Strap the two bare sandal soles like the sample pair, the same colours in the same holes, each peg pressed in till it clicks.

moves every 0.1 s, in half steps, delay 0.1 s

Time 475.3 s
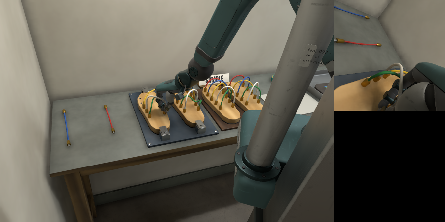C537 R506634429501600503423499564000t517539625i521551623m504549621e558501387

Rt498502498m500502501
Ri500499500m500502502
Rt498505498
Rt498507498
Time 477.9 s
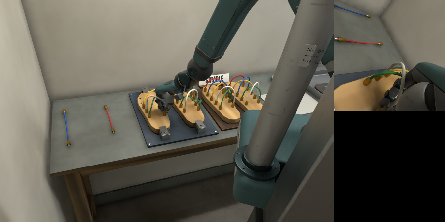C537 R506634429502600502423500564000t515541625i521556625m504549625e557502387

R503486514500502500500t500492500i501506501m500512501
R513470522500506500500t500489500i501510501m500516501
R518448526502508501500t499489500i500509501m500515501
R517436524502506501500t500493500i500505500m500513501
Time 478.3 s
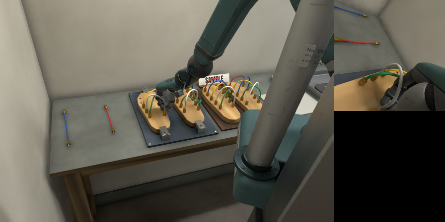C537 R506633431502600502424500565005t515537625i521559625m504554624e559500387

R513434518500504500500
R509442510m500501500
R505464504500502500500m500497500
hold
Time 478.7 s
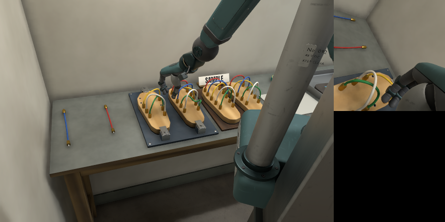C537 R509619435502600502427500568024t515528625i521566625m504569625e567493381

R501500503
hold
hold
hold
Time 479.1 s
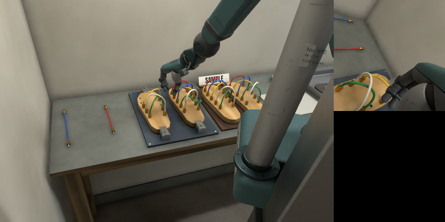C537 R510617435502600502427500568023t515528625i521566625m504565625e568493381

Rt500499500i500502501
Rt500491501i499511502m500492494
Rt500477502i497526502m501479476
Rt500466499i495534498m502478459
Rt500469497i495528496m502488462
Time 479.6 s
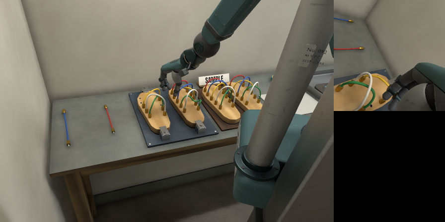C537 R510617435502600502427500568033t515519626i520578628m504555617e568493381

Rm501499475
Rm500501488
hold
hold
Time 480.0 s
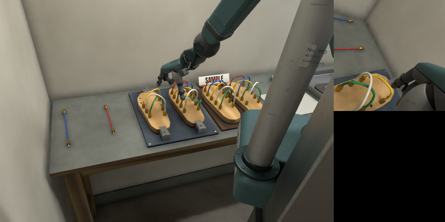C537 R510617435502600502427500568071t515489623i515605624m506544577e568493381

R466508483505486498500t500505501i500497501m500500499
R431514467510472497500t500515501i500489502
R411520457512464496500t500516499i500489502
R410520457514464497500t500513495i500487498
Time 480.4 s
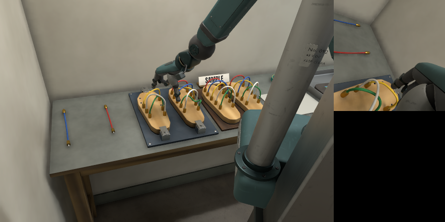C537 R503619432503600506421499561064t515494624i515601625m506544575e564494381

R410518455514464497500t500510489i500490493
R409518452513464499500t501511484i500489487
R405520451515464499500t501510487i501489484
R405522451515464499500t501513492i501490488
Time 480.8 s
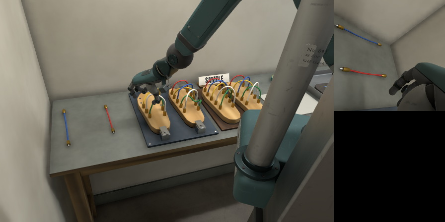C537 R485623424503599516408496538038t516511614i515584619m506544575e554500379

R405522451515466499500t501510497i501490494
R405520451515468499500t501505499i501491499
R403522450516468502500t501506500i501495500
R405522451516468502500i500495500
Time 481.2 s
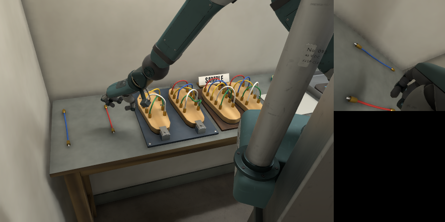C537 R465627416499596527401495514019t517524606i517571608m506544575e543507377

R405522451516470502500t499496500i500499500m500500499
R405520451516470502500t499498499i500495499m500500497
R407520452516472502500t500501500i500498500m501500500
R411520453516474502500t501503500i500499500m500500501
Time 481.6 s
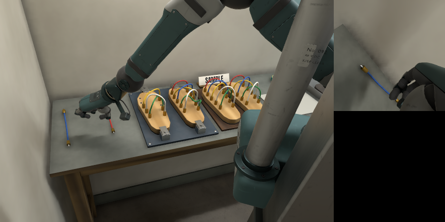C537 R445631407491592538401494491017t517524606i517567608m506544573e533517373

R421524459514476503500t501501500
R436528467512480502500t500501499i500498499m499500500
R459536478507488503500t500502500i500500501
R482540487504494501500t500502500i500498500
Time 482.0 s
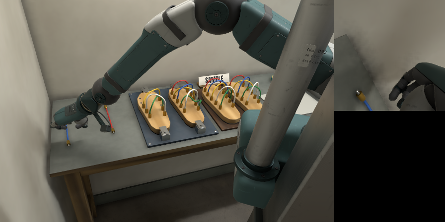C537 R428636399483588545404495474014t517526606i517566607m506544574e525529369

R496528494i500501500
Rm500500501
R500500500i500501500
hold
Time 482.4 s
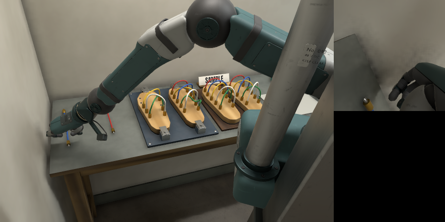C537 R426642398482587546404495471011t517528606i518565608m506543574e523534369

R500502500
R500514500
R500528500502498501500
R498536499
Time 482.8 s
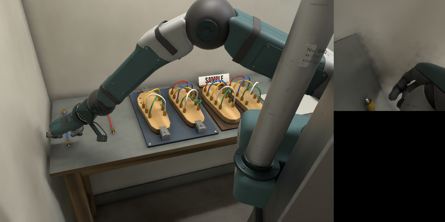C537 R425644398482587546404495471012t517528606i518566608m506543575e523535369

R499536497
R501530498
R502524501
R500512500
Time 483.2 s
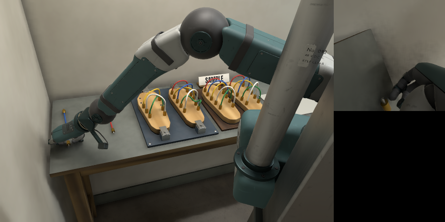C537 R425651397481587546405495470012t517528606i518566608m506543575e521540369

hold
hold
Rt501499501
Rt501504501i500495500
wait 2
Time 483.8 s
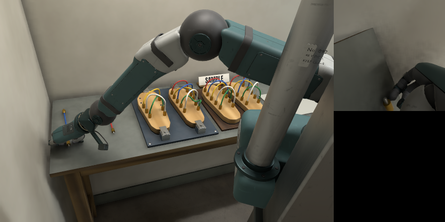C537 R425651397481587546405495470011t516529606i518565608m506543575e521541369

Rt501503500i501495500
Ri501495500
Rt501502500i501495500
R502504501t501502500i501495500
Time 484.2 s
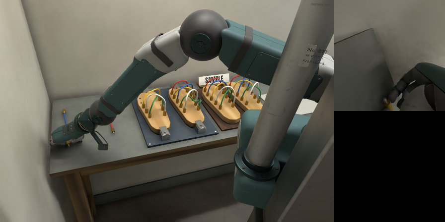C537 R425651397481587546405495470004t517533606i518560608m506543574e521541369

R502504501500500500500i500495500
Rt501500499i500499499m500500499
Rt500502498i500498498m500500497
Rt501504497i501496497
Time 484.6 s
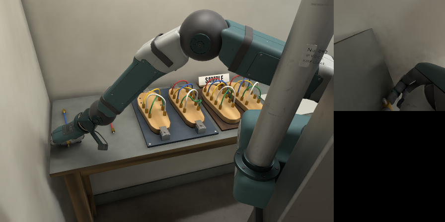C537 R425651397481586546405495470002t517533606i519557608m506543574e521541369

Rt501504498m500500497
Rt501504499i501495498m500500497
Rt500504499m500500497
Rm500500497
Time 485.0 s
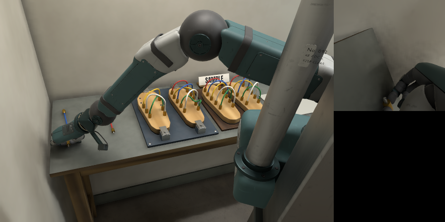C537 R425651397481586546405495470001t518534605i519557607m506543571e520542369

Rm500500497
R502496501
R502490501m500500497
R500482500m500500497
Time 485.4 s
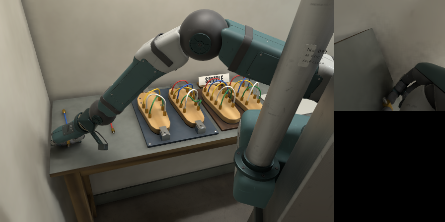C537 R425651397481587546405495470001t518534606i519557608m506543567e521541369

R500482500t500502500i500497499
R500488500t500501500m500501500
Rm500501501
R500498500t500502499m500500502
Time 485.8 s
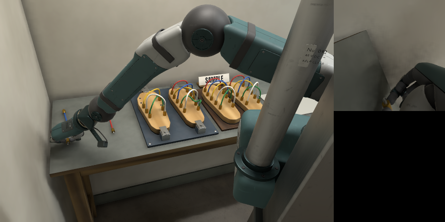C537 R425648397481587546405495470002t518534606i518557608m506544565e521539369

hold
R500496500t500503498i501497498m500500502
R500480500t500504498i501495498m500501500
R500458500m500501498
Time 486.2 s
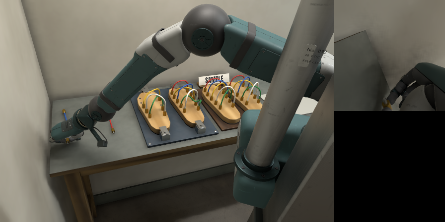C537 R425647397481587546405495470001t518534606i519557608m506544566e521539369

R502432501t500505498
R502412501m500500497
R504400501499502497500i501495497
R510394502495504496500t501506497i501494496
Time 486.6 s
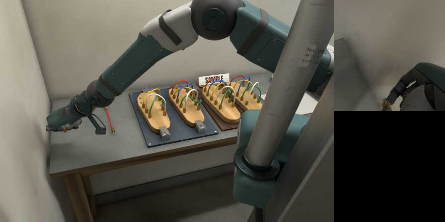C537 R425633397481586546405495470002t517534606i519557608m506545564e525530368

R525396503487510489500t501505498i501494497
R538404506481516482500m500501500
R547418507478520479500t500507497i501493496
R547434507477522476500t500508496i501492495
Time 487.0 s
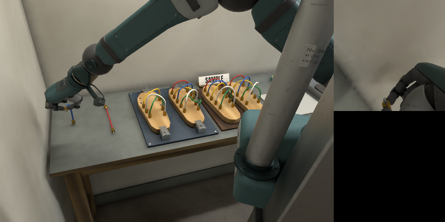C537 R431612398492592539402501479002t518534606i519556608m506545563e533516367

R540454507477524476500t501509495i502492495
R536472507477526476500t502509496i502492496
R532488506480526475500t501507497i501494498
R530494505480524475500t500500503i499500503m500498511
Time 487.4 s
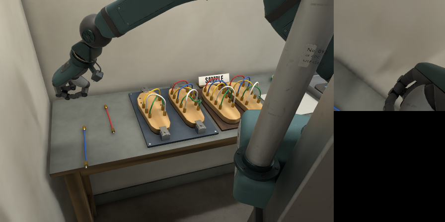C537 R440604398513596523401514495000t518540604i521550605m506545563e538510367

R530498505481526476500t500502502
R530500505481526476500t500503502
R524500505486522480500t500502499i500498499
Rt501505497i501494497m500501498
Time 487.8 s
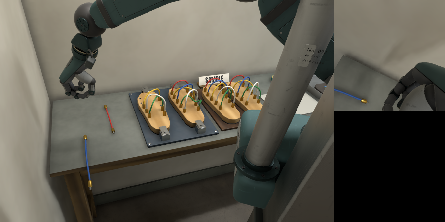C537 R447603398532595506405531509000t517540607i519552608m506543573e536512369

Rt501502498i501497498m500500497
Rm500500497
R500500500500500500500m500500498
Rt500499499i500502499m500500499
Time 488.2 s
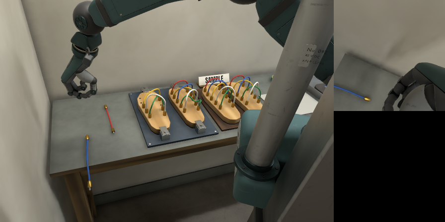C537 R448603398534594504407534511000t518540607i520551608m506543570e536513370

Rt500493501i499509500m500500502
Rt500489500i499514500m500500504
Rt500489501i498513501m500500504
Rt500494500i498507500
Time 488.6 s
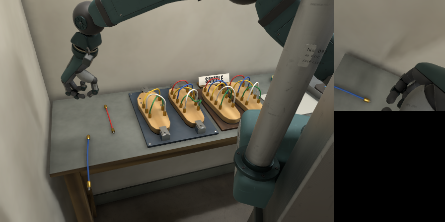C537 R448604398535594504407534511005t518532607i519561607m506543573e536513370

hold
hold
R502498501
R500490500
